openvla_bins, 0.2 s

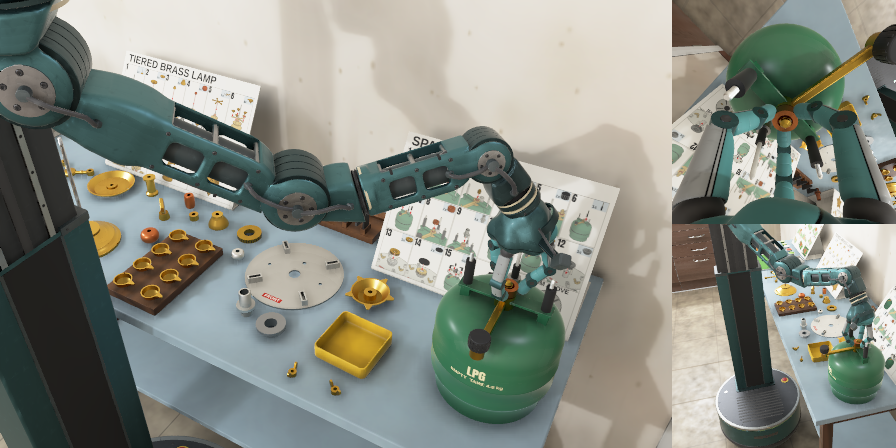R 273 95 1023, 0 79 61, -99 -9 12, 25, tips 0 -19 152, 19 11 152, -19 11 152. Base. Camera 928, 0 -80 -61

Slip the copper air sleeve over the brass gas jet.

128 127 129 128 128 128 18 128 128 128 128 128 128 128 128 128 128 128 128
